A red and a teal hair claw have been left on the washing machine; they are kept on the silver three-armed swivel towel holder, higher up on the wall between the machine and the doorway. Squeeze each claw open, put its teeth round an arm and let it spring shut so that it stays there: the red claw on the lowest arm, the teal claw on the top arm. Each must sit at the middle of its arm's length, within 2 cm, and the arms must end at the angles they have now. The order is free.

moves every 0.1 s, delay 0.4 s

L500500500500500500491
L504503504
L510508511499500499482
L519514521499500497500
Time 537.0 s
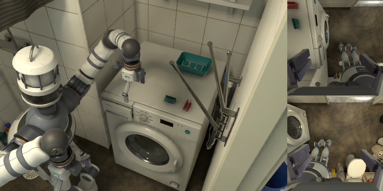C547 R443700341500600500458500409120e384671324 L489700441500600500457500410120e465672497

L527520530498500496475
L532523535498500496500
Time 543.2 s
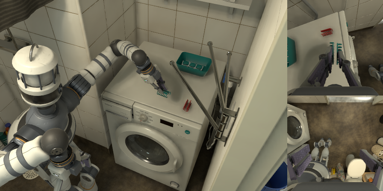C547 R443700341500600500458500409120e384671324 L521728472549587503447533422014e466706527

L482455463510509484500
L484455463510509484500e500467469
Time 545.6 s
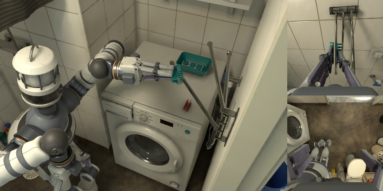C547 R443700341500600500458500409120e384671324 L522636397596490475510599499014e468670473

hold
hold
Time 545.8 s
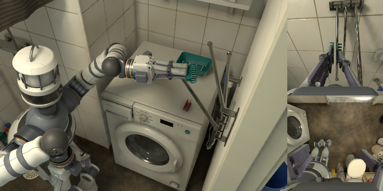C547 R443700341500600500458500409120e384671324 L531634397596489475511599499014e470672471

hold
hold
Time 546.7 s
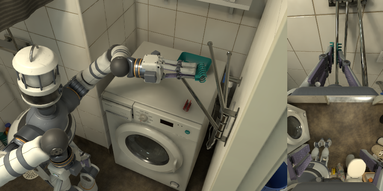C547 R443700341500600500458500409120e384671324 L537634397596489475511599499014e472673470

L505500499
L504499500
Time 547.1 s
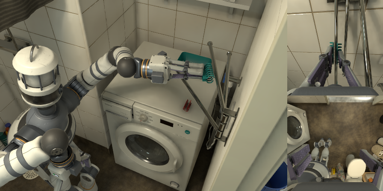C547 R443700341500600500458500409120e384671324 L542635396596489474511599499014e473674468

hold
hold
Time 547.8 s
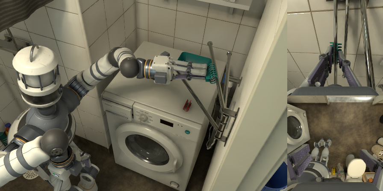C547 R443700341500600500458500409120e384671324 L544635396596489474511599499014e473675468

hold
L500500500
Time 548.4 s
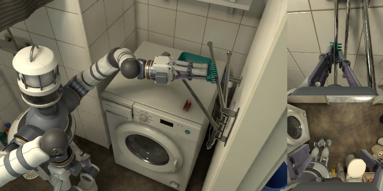C547 R443700341500600500458500409120e384671324 L545635396596488475512599498014e473675467

hold
hold
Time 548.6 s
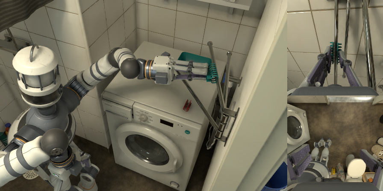C547 R443700341500600500458500409120e384671324 L545635396596488475512599498019e473675467

hold
hold
L495500500
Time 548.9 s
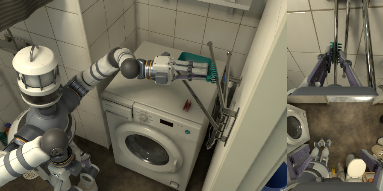C547 R443700341500600500458500409120e384671324 L545635396596488475512599498019e473675467

L489501501
L480500501e499498507
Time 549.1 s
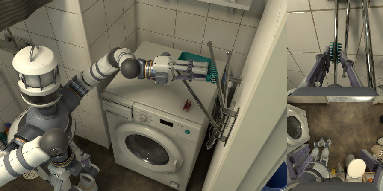C547 R443700341500600500458500409120e384671324 L545635396596488475512599498025e473675467

L472501502e498497510
L459506501e496495513
L448512503500500500503e493492516
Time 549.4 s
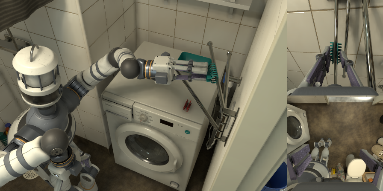C547 R443700341500600500458500409120e384671324 L544635396596488475512599498025e473675467

L442516503e491491514
L445519506501500503505e491492512
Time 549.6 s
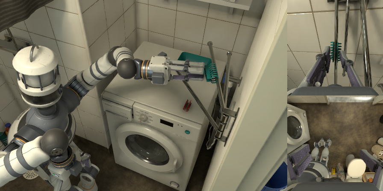C547 R443700341500600500458500409120e384671324 L541635397596488475512599498025e472674469

L460529511502500507500e496497514
L480540517503501512503e502504519
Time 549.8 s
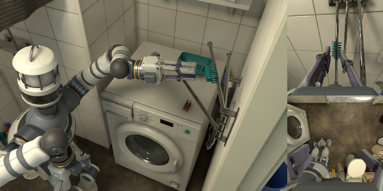C547 R443700341500600500458500409120e384671324 L534635397596487475513599498025e472673472

L505546522504501515500e510513523
L523548524505501518500
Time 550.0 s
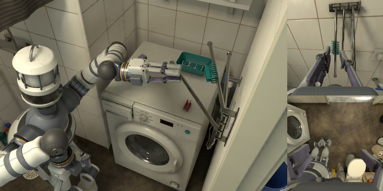C547 R443700341500600500458500409120e384671324 L519639398596487475513599498026e469671476

L532547526505501518500
L533546526504502518503
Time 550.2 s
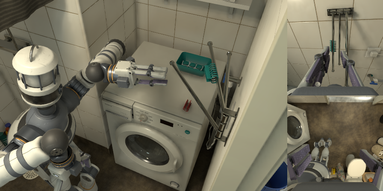C547 R443700341500600500458500409120e384671324 L513643400596490474510599499030e469671478

L532546527504502518500e511525526
L532545528505502518500e510525524
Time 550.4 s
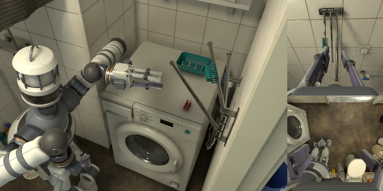C547 R443700341500600500458500409120e384671324 L512652404596499473501600501032e471673482

L530546529505502519500e507524523
L528545531505502519504e504521522
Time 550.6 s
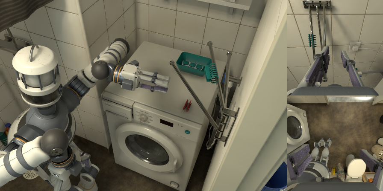C547 R443700341500600500458500409120e384671324 L518661409595511473489599504032e473677488

L526547532505502519500e503521520
L526544533505501519500e501519519
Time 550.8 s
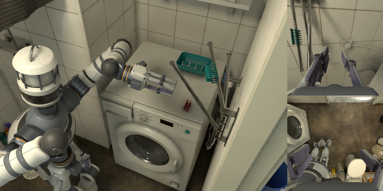C547 R443700341500600500458500409120e384671324 L525670414593523471478597507035e476682493

L524545534505501519500e501517515
L522544536505502520503e502517512
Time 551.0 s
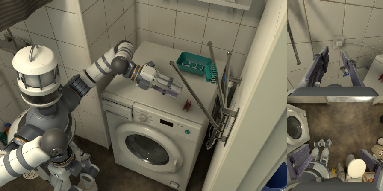C547 R443700341500600500458500409120e384671324 L531679420589535471466594511035e477687498

L519542538505502520500e502516510
L518542539506502520500
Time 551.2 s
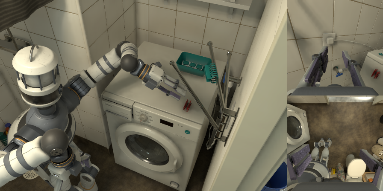C547 R443700341500600500458500409120e384671324 L536688426583547471455588515039e478691502

L516540539506502520500
L515537540506502520503
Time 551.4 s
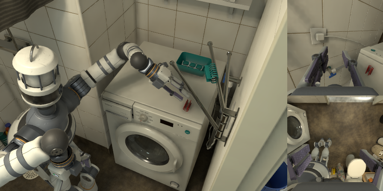C547 R443700341500600500458500409120e384672324 L541697432576559472444581518039e478695505

L513534541505502520500
L512532542506502520500
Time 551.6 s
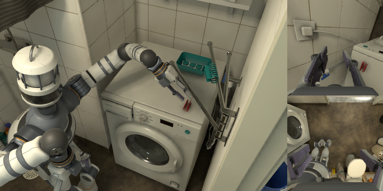C547 R443700341500600500458500409120e384671324 L546708442564572474431569523042e479699508

L511530542506502520500
L510529541506501519504
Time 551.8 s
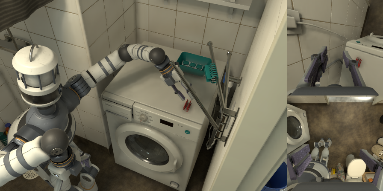C547 R443700341500600500458500409120e384671324 L549715449553581476423558527044e479701508

L509531537506501518500
L508535532506501516500
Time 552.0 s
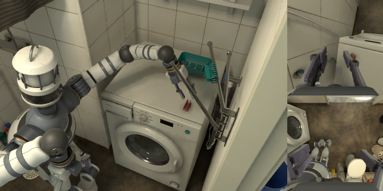C547 R443700341500600500458500409120e384671324 L551721456544587477418549529045e480701507

L506536523505501512500
L504533513503501506500
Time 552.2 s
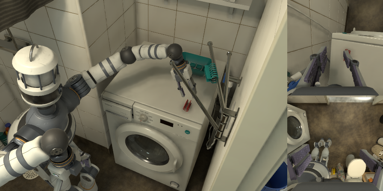C547 R443700341500600500458500409120e384671324 L554727464531593480412536532045e481701504

L503522506502500502500
L502510503
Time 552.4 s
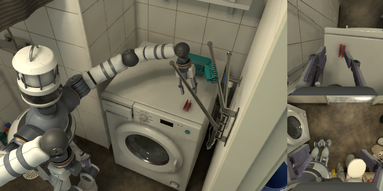C547 R443700341500600500458500409120e384671324 L555733472518597482409523534049e484701498

hold
L500500500501500500500
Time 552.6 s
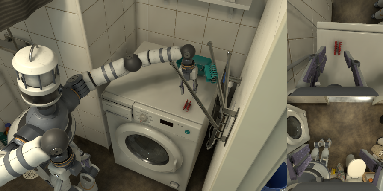C547 R443700341500600500458500409120e384671324 L556740477508598484407513535049e487703490

L500500500
hold
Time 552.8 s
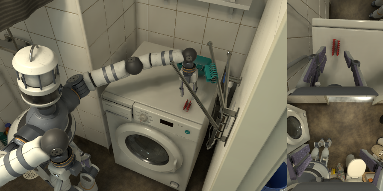C547 R443700341500600500458500409120e384671324 L557746478506599486407511536049e488706489

L501502499500500500494
L501509499
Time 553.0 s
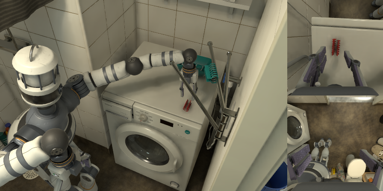C547 R443700341500600500458500409120e384671324 L557746478506599486407511536049e488706489

L501516499500500500488
L501520499
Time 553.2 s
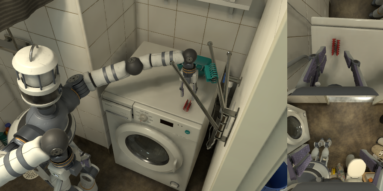C547 R443700341500600500458500409120e384671324 L557746479506599486407511536049e488706489

L501520499500501500500
L501518499e502512506
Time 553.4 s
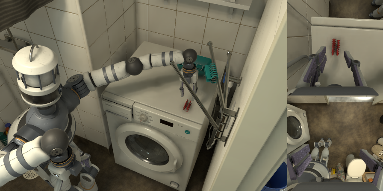C547 R443700341500600500458500409120e384671324 L557746478506599486407511536049e488706489

L501515499
L501511498
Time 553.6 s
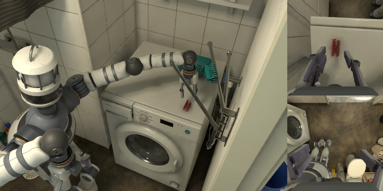C547 R443700341500600500458500409120e384671324 L557749478506599487407511536049e488707490

L501508499
L500506499
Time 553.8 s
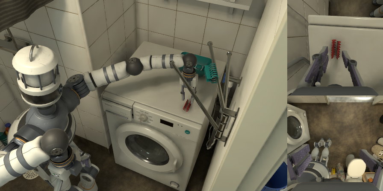C547 R443700341500600500458500409120e384671324 L558753478506599487407511536037e488709492

hold
hold
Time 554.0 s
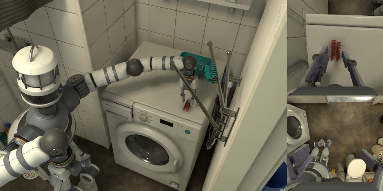C547 R443700341500600500458500409120e384671324 L558756478506599487407510536037e488711493

L500500500
L500500500500500500472
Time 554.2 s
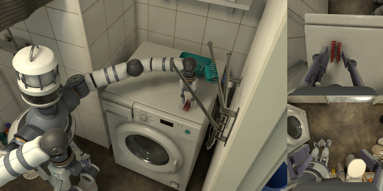C547 R443700341500600500458500409120e384671324 L558758477506599487407511536037e488712494

hold
hold
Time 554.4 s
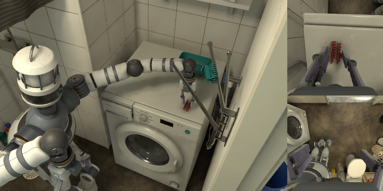C547 R443700341500600500458500409120e384671324 L558759477506599487407511536037e488713494

hold
hold
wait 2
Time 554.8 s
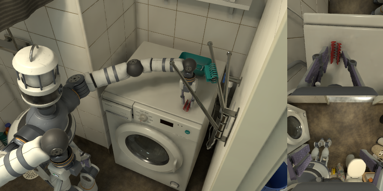C547 R443700341500600500458500409120e384671324 L558759477506599487407511536037e488713494

L501501500500500500494
L500500500
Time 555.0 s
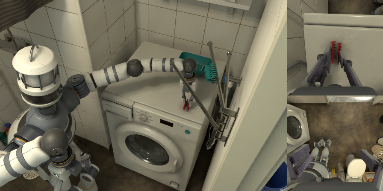C547 R443700341500600500458500409120e384671324 L558758477506599486407511536015e488712494

L498496500
L495490500
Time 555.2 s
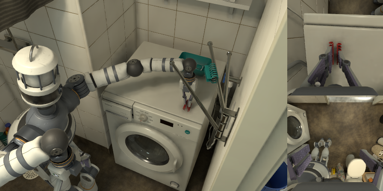C547 R443700341500600500458500409120e384671324 L558758477506599487407511536014e488712494

L492483500
L490479500
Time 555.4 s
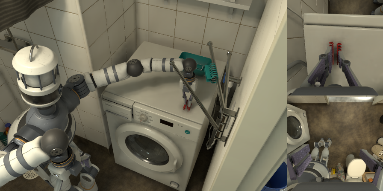C547 R443700341500600500458500409120e384671324 L558758477506599487407510536014e488712494

L490478500
L491480500
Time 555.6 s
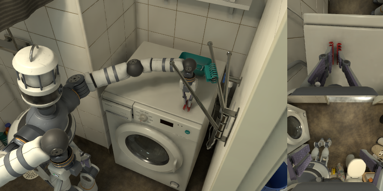C547 R443700341500600500458500409120e384671324 L558758477506599487407510536014e488712494

L494488500
hold
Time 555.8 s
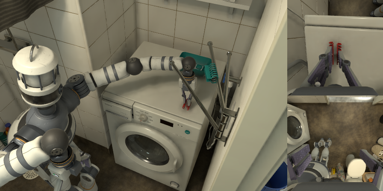C547 R443700341500600500458500409120e384671324 L556755477506599487407511536014e487711496

hold
hold
